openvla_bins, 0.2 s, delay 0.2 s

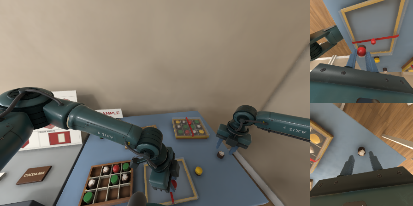R 331 219 493, 0 84 55, 81 32 -49, 44. L 60 277 360, 35 83 43, 30 -53 79, 26. Base. Camera 517, 0 -83 -55

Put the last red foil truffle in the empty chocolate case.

128 128 128 128 128 128 102 90 129 126 127 138 133 53 128 128 128
